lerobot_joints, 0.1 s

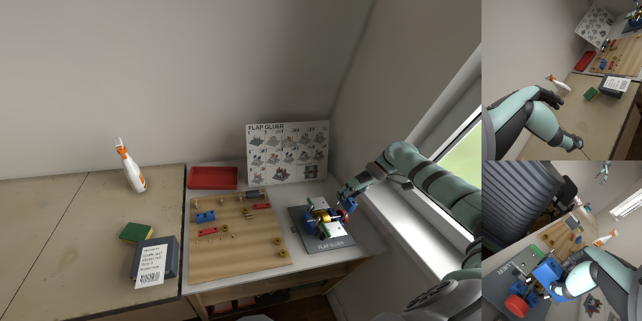R joints 5 77 -3 69 150 -106 -68, 344 -553 885, 0 1 -100, 20 98 1, 15, tips 13 26 104, 17 54 105, 3 53 105. L joints -14 87 44 122 129 -89 26, 358 378 1120, 0 0 -100, -87 50 0, 64, tips 13 -1 104, 17 -78 106, 3 -77 105. Torso joints 264. Base. Head -22 36. Camera 127 -34 1399, 69 -30 -66, -37 -93 4
{"right_j1.pos": 4.9, "right_j2.pos": 77.4, "right_j3.pos": -3.5, "right_j4.pos": 68.7, "right_j5.pos": 150.2, "right_j6.pos": -105.5, "right_j7.pos": -67.9, "right_grip.pos": 18, "right_thumb_x.pos": 13.2, "right_thumb_y.pos": 25.9, "right_thumb_z.pos": 104.3, "right_index_x.pos": 17.2, "right_index_y.pos": 53.6, "right_index_z.pos": 104.8, "right_middle_x.pos": 3.1, "right_middle_y.pos": 53.0, "right_middle_z.pos": 105.4, "left_j1.pos": -13.8, "left_j2.pos": 87.0, "left_j3.pos": 44.2, "left_j4.pos": 122.5, "left_j5.pos": 128.8, "left_j6.pos": -89.4, "left_j7.pos": 26.0, "left_grip.pos": 79, "left_thumb_x.pos": 12.8, "left_thumb_y.pos": -1.3, "left_thumb_z.pos": 104.5, "left_index_x.pos": 17.4, "left_index_y.pos": -78.1, "left_index_z.pos": 105.6, "left_middle_x.pos": 3.0, "left_middle_y.pos": -77.4, "left_middle_z.pos": 104.9, "t1.pos": 263.9, "forward.pos": 0.0, "left.pos": 0.0, "turn_left.pos": 0.0, "pan.pos": -22.0, "tilt.pos": 35.9}

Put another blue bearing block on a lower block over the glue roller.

{"right_j1.pos": 5.8, "right_j2.pos": 76.4, "right_j3.pos": -4.2, "right_j4.pos": 67.0, "right_j5.pos": 149.2, "right_j6.pos": -106.2, "right_j7.pos": -69.1, "right_grip.pos": 0, "right_thumb_x.pos": 14.0, "right_thumb_y.pos": 42.8, "right_thumb_z.pos": 98.8, "right_index_x.pos": 16.9, "right_index_y.pos": 44.3, "right_index_z.pos": 101.9, "right_middle_x.pos": 3.5, "right_middle_y.pos": 45.5, "right_middle_z.pos": 102.3, "left_j1.pos": -13.8, "left_j2.pos": 86.9, "left_j3.pos": 44.3, "left_j4.pos": 122.5, "left_j5.pos": 128.8, "left_j6.pos": -89.5, "left_j7.pos": 26.0, "left_grip.pos": 79, "left_thumb_x.pos": 12.9, "left_thumb_y.pos": -1.2, "left_thumb_z.pos": 104.5, "left_index_x.pos": 17.3, "left_index_y.pos": -78.1, "left_index_z.pos": 105.6, "left_middle_x.pos": 3.0, "left_middle_y.pos": -77.4, "left_middle_z.pos": 104.8, "t1.pos": 264.0, "forward.pos": 0.0, "left.pos": 0.0, "turn_left.pos": 0.0, "pan.pos": -21.8, "tilt.pos": 36.0}
